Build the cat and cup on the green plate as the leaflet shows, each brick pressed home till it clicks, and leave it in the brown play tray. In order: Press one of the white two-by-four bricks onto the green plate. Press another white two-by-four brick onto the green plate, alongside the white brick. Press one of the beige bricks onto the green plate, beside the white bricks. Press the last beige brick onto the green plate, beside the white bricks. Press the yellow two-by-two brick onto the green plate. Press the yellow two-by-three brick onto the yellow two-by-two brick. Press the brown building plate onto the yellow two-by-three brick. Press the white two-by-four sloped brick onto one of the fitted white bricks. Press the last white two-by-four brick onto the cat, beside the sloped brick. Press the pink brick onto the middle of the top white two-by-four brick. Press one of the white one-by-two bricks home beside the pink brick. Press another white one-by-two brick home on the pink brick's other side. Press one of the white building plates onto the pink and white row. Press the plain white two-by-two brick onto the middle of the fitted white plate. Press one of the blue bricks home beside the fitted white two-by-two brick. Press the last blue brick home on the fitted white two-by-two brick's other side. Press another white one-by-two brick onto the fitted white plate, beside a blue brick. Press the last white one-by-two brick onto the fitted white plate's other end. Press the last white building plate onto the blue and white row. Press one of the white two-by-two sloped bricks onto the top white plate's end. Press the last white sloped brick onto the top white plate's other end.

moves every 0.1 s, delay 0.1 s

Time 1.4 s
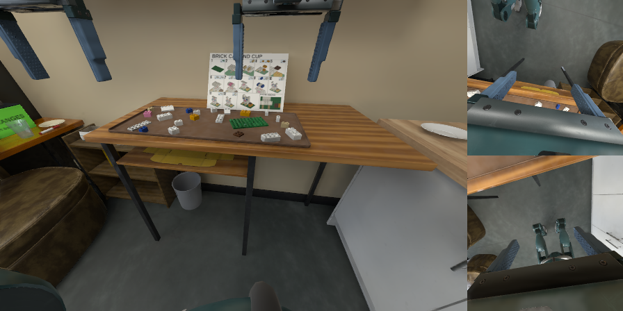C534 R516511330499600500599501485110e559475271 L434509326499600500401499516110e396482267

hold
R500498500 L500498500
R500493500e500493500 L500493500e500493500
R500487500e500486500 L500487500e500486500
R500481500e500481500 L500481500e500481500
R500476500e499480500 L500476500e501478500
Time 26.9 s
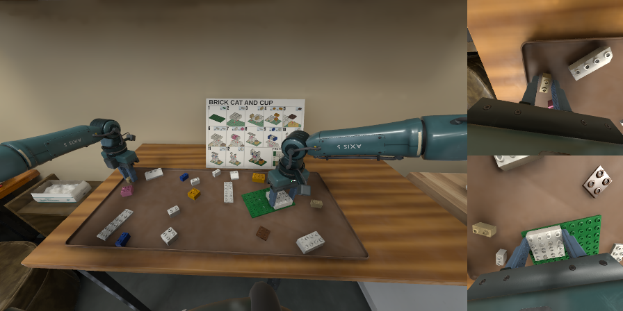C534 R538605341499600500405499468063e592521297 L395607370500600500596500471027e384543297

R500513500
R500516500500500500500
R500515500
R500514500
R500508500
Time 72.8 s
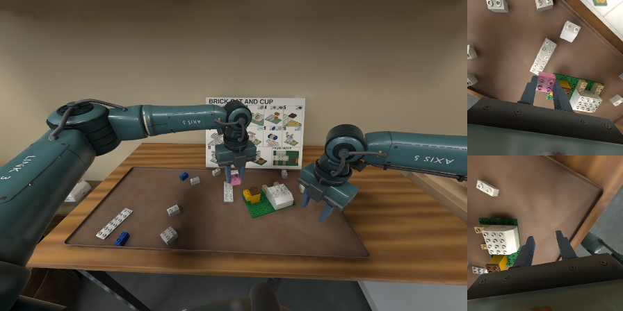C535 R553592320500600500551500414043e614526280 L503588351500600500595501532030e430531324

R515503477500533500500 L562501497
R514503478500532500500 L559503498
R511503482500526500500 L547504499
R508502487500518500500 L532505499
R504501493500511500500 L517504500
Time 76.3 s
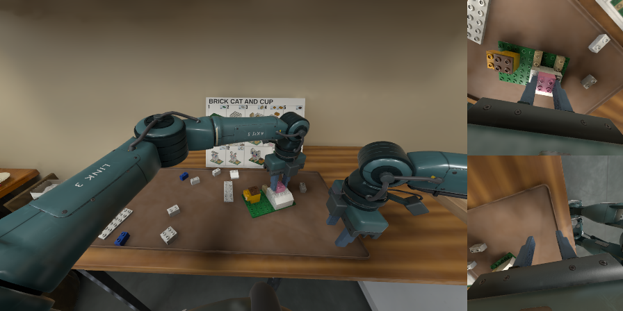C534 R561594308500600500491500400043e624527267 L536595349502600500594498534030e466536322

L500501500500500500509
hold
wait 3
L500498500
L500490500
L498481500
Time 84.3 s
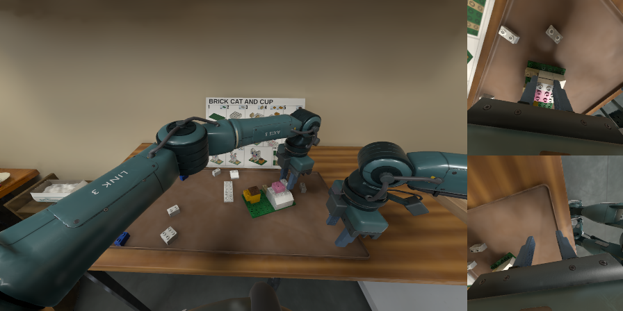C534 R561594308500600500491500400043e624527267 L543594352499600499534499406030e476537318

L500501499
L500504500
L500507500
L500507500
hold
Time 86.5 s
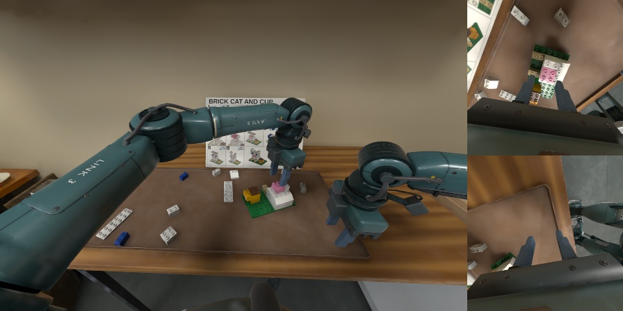C534 R561594308500600500491500400043e624527267 L531586349500600500541500409042e465532322

R497496519 L439506487500488500500
R494497535 L440507487500488500500
R491502550499501500500e477497533 L440508488499488500500
R489505560e470498538 L439508488499488501500
R489506563 L439508488499489501500
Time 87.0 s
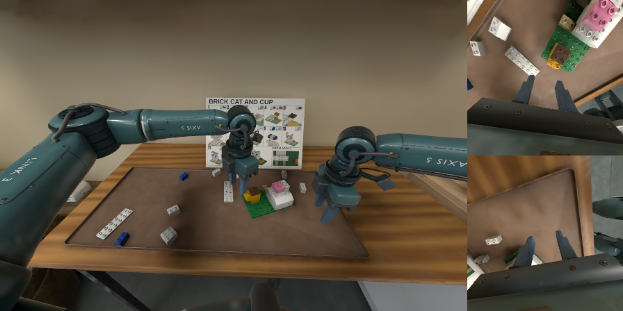C534 R558594326500600499490499401043e617526277 L499589342500600500560500420042e430532324

R489507562 L440508487499489500500
R489506563 L440508487499488500500
R489506561 L442507488500488500500
R490505556 L447506490500490500500
R492505552 L449506489499490500500
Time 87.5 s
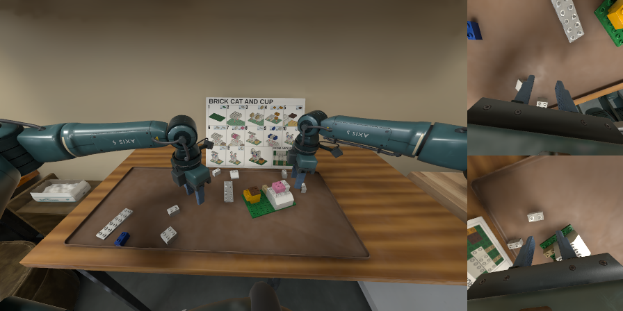C535 R552597359500600499490499401043e597530296 L467592335501600500576500435042e399535311

R493504542 L446507489499489501500e461503462
R494504530 L443507489500489501500e462503456
R497502519 L441506488500489500500e462506449
R499502511 L442507488500489500500
L442507488500488500500
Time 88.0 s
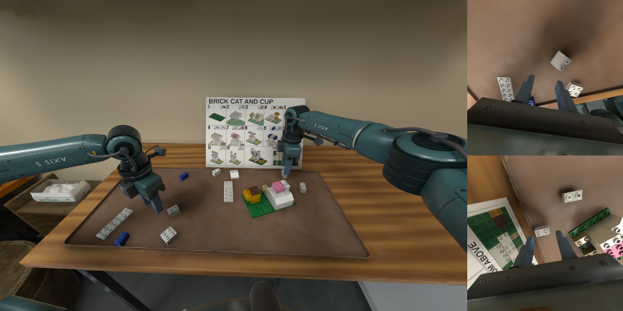C535 R549599376500600499490499401043e575537306 L436596329500600500588500452042e377538288

L445507489500489500500
R500500500500500501500 L457505491500491500500
L469503494500494501500
R500500501500500500500 L482502498500496501500
L490501499
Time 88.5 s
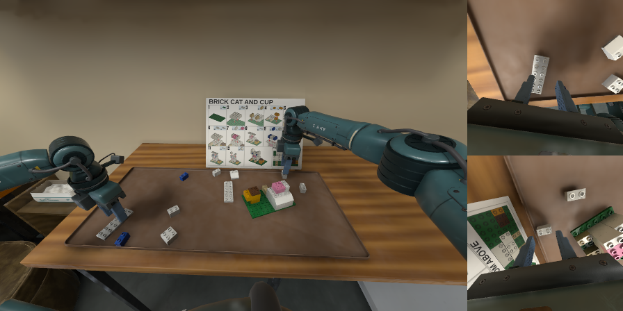C534 R549600377500600500490500401043e574537306 L412599324500600500594500467042e368541265

R500500500
L499500500
hold
hold
hold
R500507499500499500500
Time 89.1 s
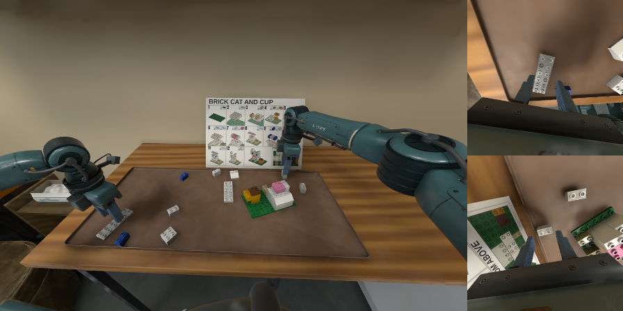C535 R549600377500600500490500401043e573537306 L411599324500600500595501468042e367541263

R501514499500498500500
R501514499
R500508500
R500505500
R500504500500500500460
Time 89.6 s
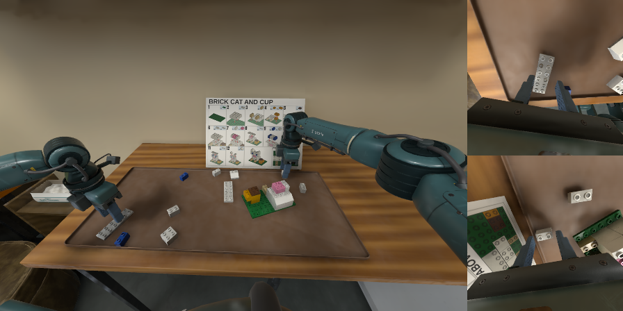C534 R549605377500600500492500400043e574540306 L411599324500600500595501468042e367541263

R500502500500500500460
R500501500500500500463
hold
R500498500
R500489500
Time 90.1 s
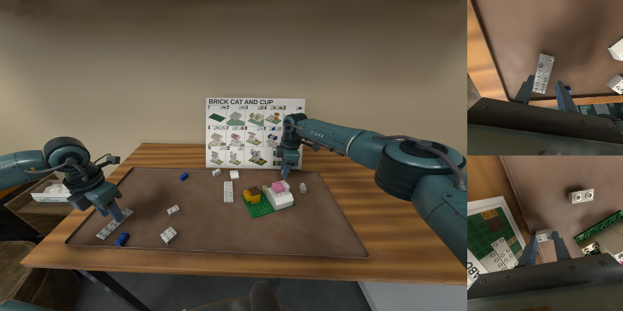C534 R550606377500600500492500400031e574540306 L411599324500600500595501468042e367541263

R499478499500499500500
R494470490500496500500
R487466480500492500500
R479465468500488500500
R473467459500484500500
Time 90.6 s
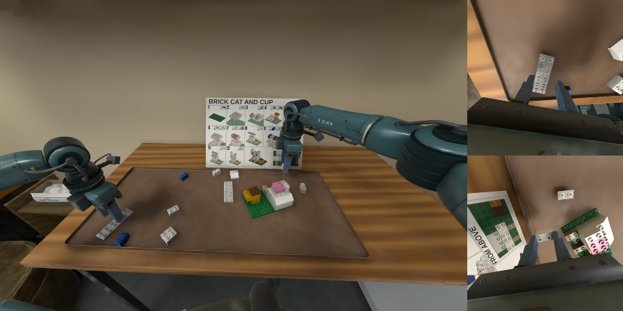C535 R546592371500600500500500400031e579533304 L411599324500600500595501468042e367541263

R469479453499482500500e518479489
R468493452499481500500e513486491
R474501460499484500500
R483504473499490500500
R490506485499494500500 L500500500
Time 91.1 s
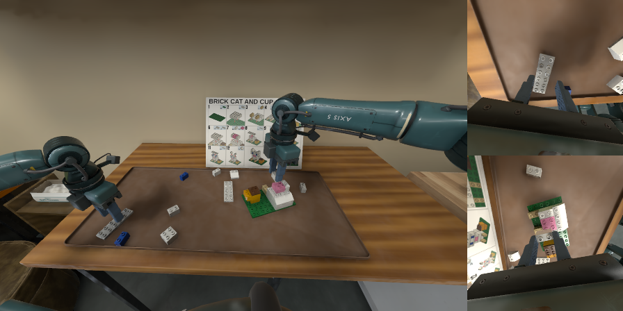C534 R531584348500600500530500405031e588523299 L411599324500600500595500468042e367541263

R495506494
R498504498
hold
R500500500
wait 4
R499504500500500501500 L497507500
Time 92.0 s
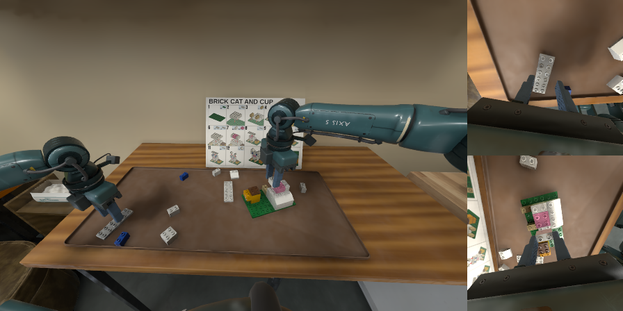C534 R529586345500600500534500406031e588524299 L411599324500600500595501468042e367541263

R499509500500501502500 L495514500
R501514500 L496518500
R502516501 L498517500
R501513501 L500512500
R500507501 L500506501500500499500
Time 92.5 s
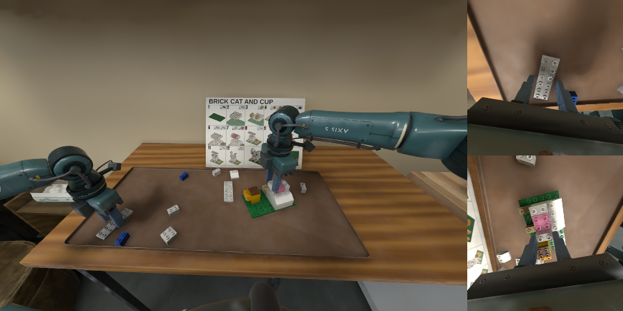C534 R529592345499600500533500406031e589527300 L409606323499600500595501467042e367542262

R500503500
hold
hold
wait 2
R500501499 L500500500500500500460
R500501499500501500500 L500500500500500500460
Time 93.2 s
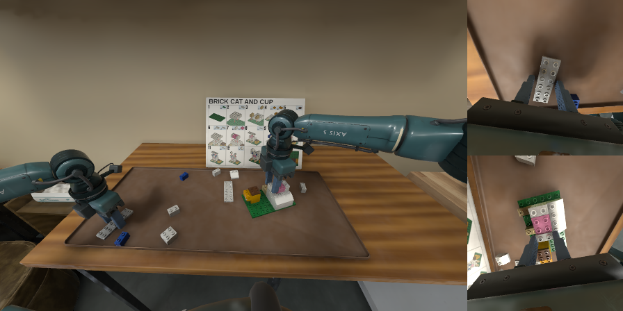C534 R529593346499600500533500406031e589527300 L409607324500600500595500467042e367542263

L500500500500500500460
R500501499
R500504500
R500507500
R500507500
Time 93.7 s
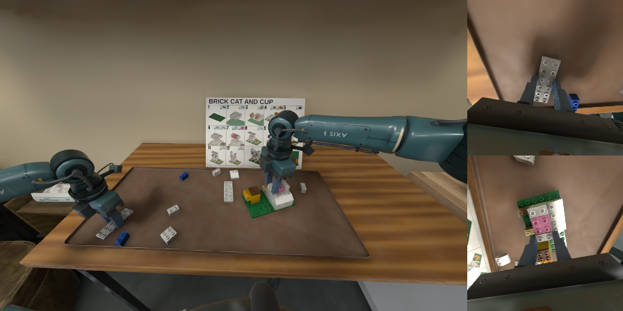C534 R529594345499600500532501405031e589528300 L409607324500600500595500467031e367542262

hold
R500503500
R500501500
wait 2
R500500500500500500510 L500489500
R500500500500500500509 L503478500
L515475503500503501500
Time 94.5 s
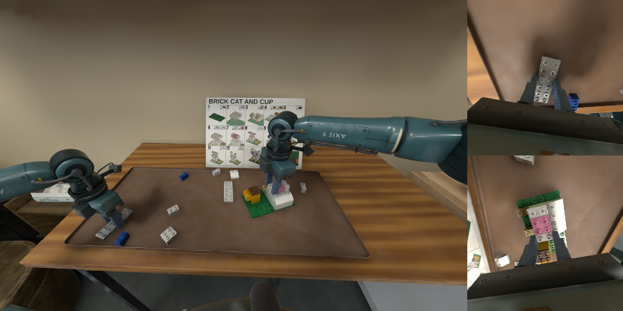C534 R529594345499600500532500405033e589528300 L409606324500600500595500468031e367542262

R500498500 L530478506499507501500
R500490500 L547485509499510501500
R502480499e500496500 L558490511500512500500e519491552
R512478489500504500500e514486490 L562493511500513500500
R525482477500508500503e527483481 L563492512500513500500
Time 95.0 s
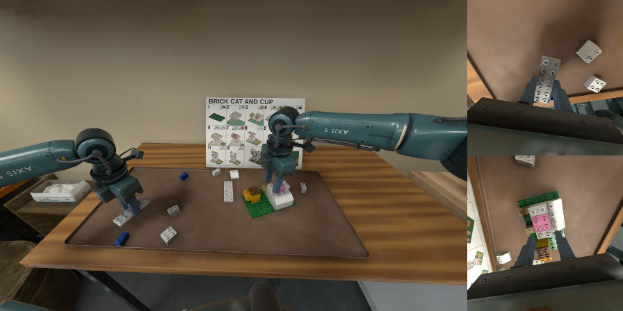C535 R529590345499600500532500405040e589527299 L428596327500600500589500455031e372540279

R537487467500512500500e539486472 L564493511500513500500
R543491461500514500500e545493465 L563493512500513500500
R546493457500515500500 L564493513501513499500
R547493456499515499500 L565493512501513499500
R547493457499515499500 L564493512500513500500
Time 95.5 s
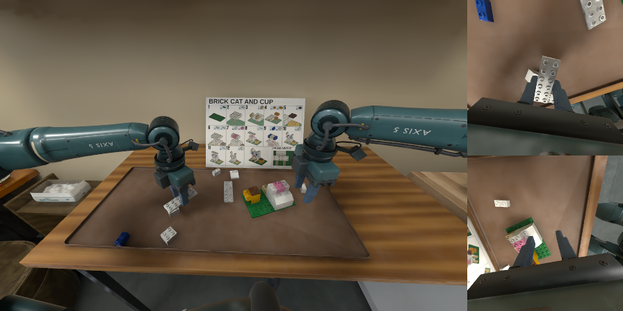C535 R548583328499600501511501401043e610521283 L463592335499600500576500434031e394535307

R545493459499515500500 L564493513500514500500e560491531
R536495467499512500500 L564492513500514500500
R525497476499508499500 L564492513501513499500
R515498486499505499500 L563493513501513499500
R508499493500503500500 L563494513501513500500
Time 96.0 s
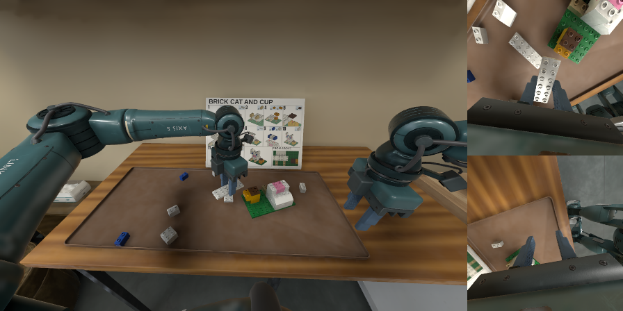C534 R569580309500600500488500401043e626524260 L498588341499600499557500418031e426531323

R504499496 L564497513500513500500
L563500513500513499500
L549502510501511499500
L533501507501507499500
L519500505501504499500
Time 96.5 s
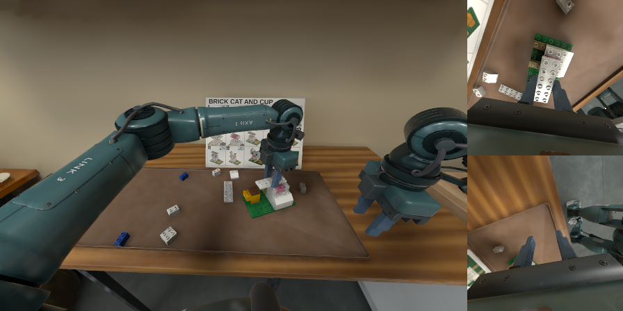C535 R571579306500600500485500401043e628525257 L530587347499600499537499407031e460532323

L510500504
L504501502500501500500
hold
L500500500
hold
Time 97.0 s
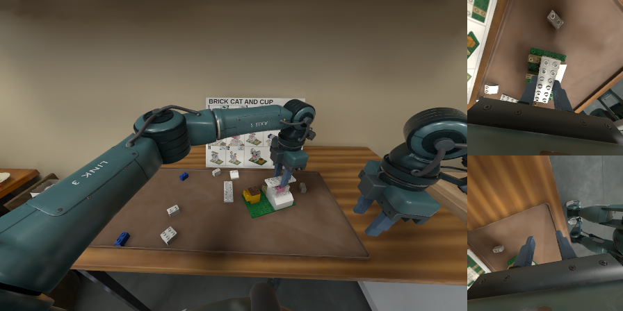C534 R571579307500600500485500401043e628525257 L536587349500600499533500405031e467533321

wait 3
L499503500500499499500
L499506500500499498500
L499508501
L499507501
L500506500
L501505499
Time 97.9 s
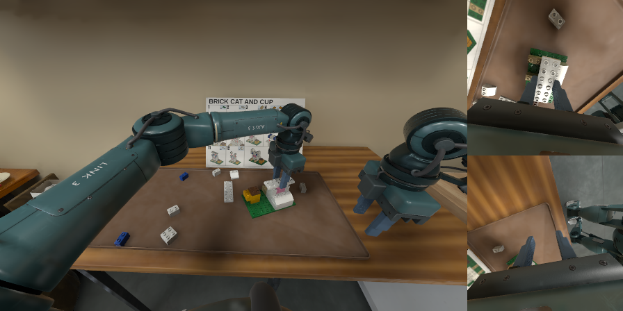C535 R571579307500600500485500401043e628525257 L536590349501600500534499406031e465535322

hold
L500502500
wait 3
L500505500
L500509500
L500512500
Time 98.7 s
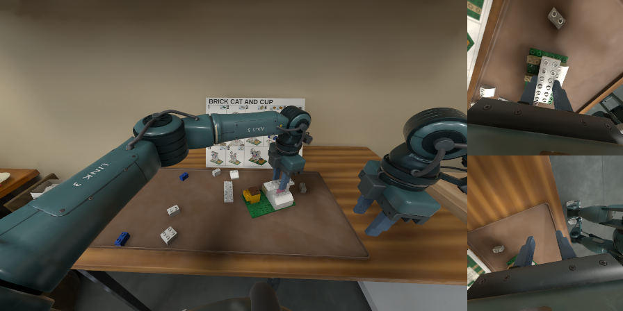C534 R571579307500600500485500401043e628525257 L536591349502600500534499406031e465535322

L500516501
L500516500
R501501502 L500513500
L500507500
L500502500
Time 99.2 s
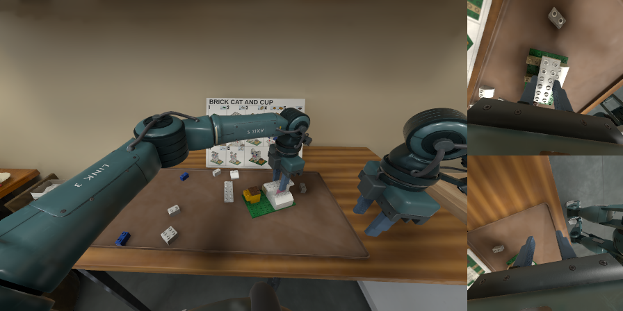C534 R571579307500600500485500401043e628525257 L536592350502600500534499406031e466536323

L500501500
hold
hold
hold
L500501500500500501510
L500501500500500501509
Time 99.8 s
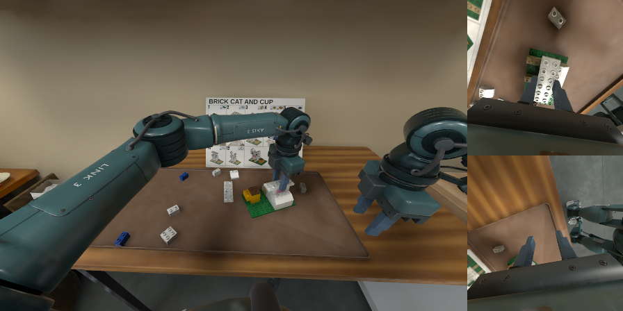C534 R571579307500600500485500401043e628525257 L536592349502600500534499406031e465536322

hold
hold
L499499500
hold
L500498501
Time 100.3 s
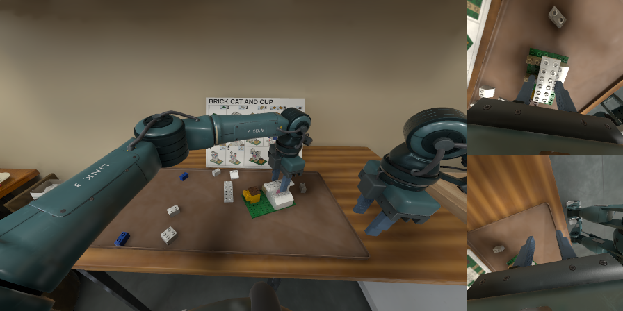C534 R571579307500600500485500401043e628525257 L536592349501600500534500406040e465536322

L500489500
L497480498500499500500
L482481492500496500500
L464489486500493500503
L449499480500490500500
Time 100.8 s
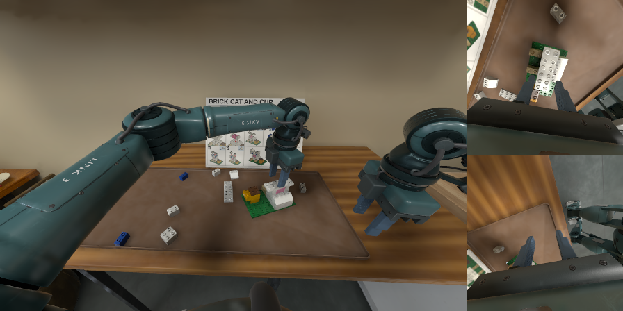C534 R571579307499600500485500401043e628525257 L530585347501600500537500407040e461532323

L442506476499488500500
L440511474499487500500
L440513474499488501500
L439514474499488501500
L439514474499487501500e441504483
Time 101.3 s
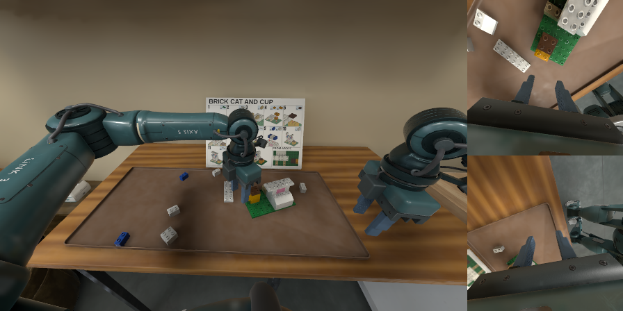C535 R571579307499600500485500401043e628525257 L500589334501600501556500417043e429532324

L440514474499487501500e441502477
Re499497500 L439514474499488501500
L440514475499488500500
L442513475499488500500
L455511480500490501500
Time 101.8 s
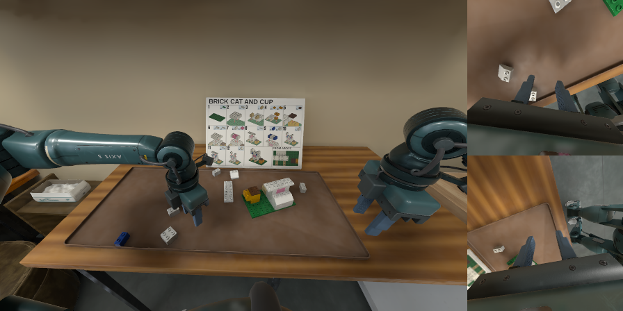C534 R571579307499600500485500401043e628524257 L468596320501600500574499432043e397535310

L469507486500493501500
L481505491499496501500
L488503495
hold
L498501499500499500500
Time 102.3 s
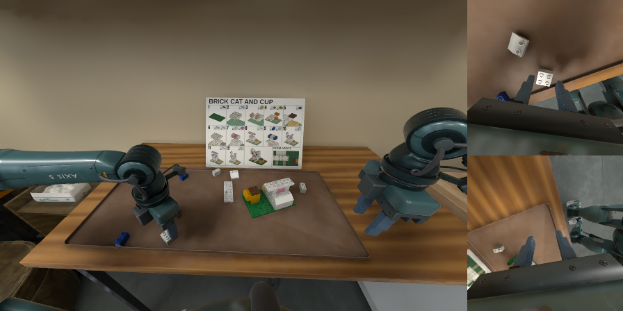C534 R571579307500600500485500401043e628524257 L455599314500600500579500439043e383538296

hold
L500500500500500500500
hold
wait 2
L499507500
L499514500500501500500
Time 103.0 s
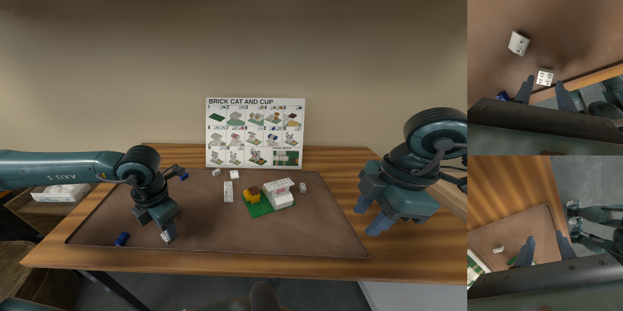C534 R571579307500600500485500401043e628524257 L455599314500600500580500440043e383538296

L499517500
L500515500
L500510500
L501505500500500500460
L500502500500500500460
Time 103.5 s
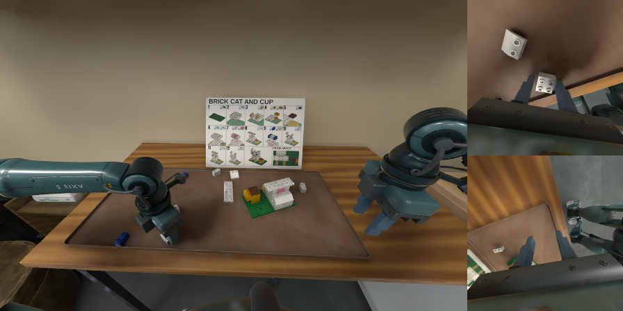C535 R571579307500600500485500401043e628524257 L454606314500600500579500439043e383541296

L500500500500500500460
L500500500500500500466
hold
hold
L500498500
L500490500
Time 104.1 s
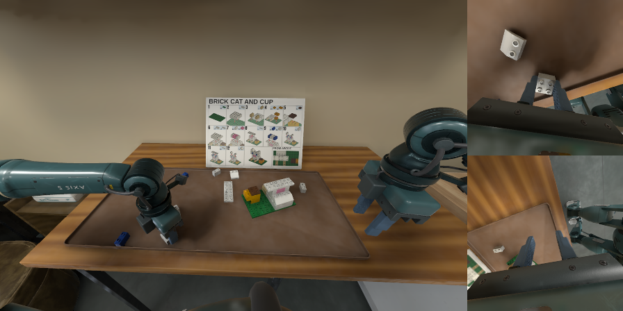C535 R571579307500600500485500401043e628524257 L454607314500600500579500439031e383541296

L501480501
L510476504500502500500
L522477510500505500500
L537481516500508501500e533487534
L548487521500509501500e546487540
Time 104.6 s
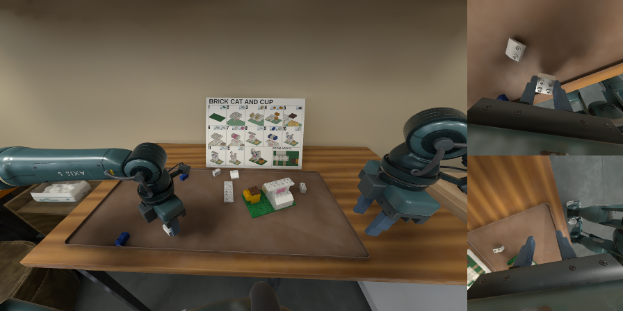C534 R571579307500600500485500401043e628524257 L459597316500600500577500436031e387538300

L553489523500510500500
L553489523500511499500
L552490522501511499500
L553490523501511500500
L554489523500511500500
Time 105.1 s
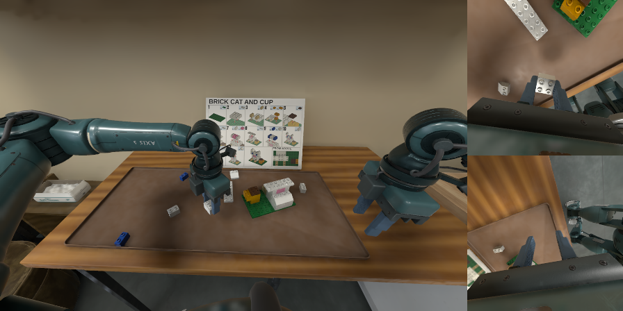C534 R571579307500600500485500401043e628524257 L487591328500600500563500423031e413533319

L554489523500511499500
L553489523501510499500
L553490523501510500500
L554493523501511500500
L552497523501511499500
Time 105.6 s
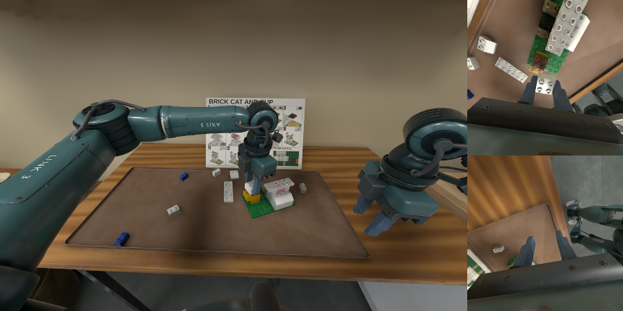C534 R571579307500600500485500401043e628524257 L516585340499600499547500412031e443531325

L541500518501508499500
L527501513501505499500
L516501509501503499500
L509501505500502500500
L504500502500501500500
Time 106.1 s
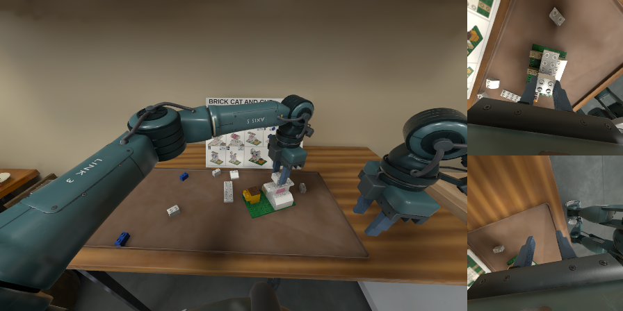C534 R571579307500600500485500401043e628524257 L535584349500600500535500406031e465532322

hold
hold
hold
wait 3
L500504500500500499500
L501508500500501498500
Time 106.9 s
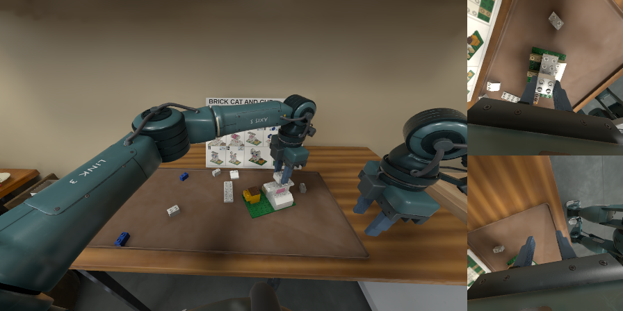C534 R571579307500600500485500401043e628524257 L536584349500600500534500406031e467532321

L501509500
L500507501
L500506500
L500505500
L500503500
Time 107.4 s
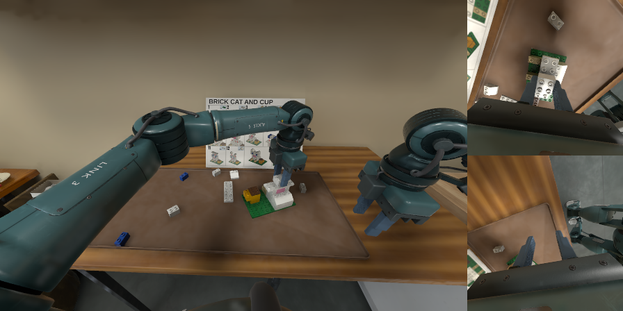C534 R571579307500600500485500401043e628524257 L536588349502600500533499406031e466534322

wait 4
L499502500
L499501500500499500500
hold
L499503500
L500506500
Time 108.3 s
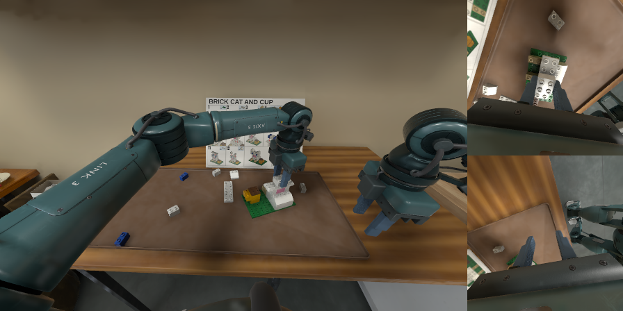C534 R571579307500600500485500401043e628524257 L536589349502600500534499406031e466534322

L500510500
L500510500
hold
L500505500
L500502500
L500501500
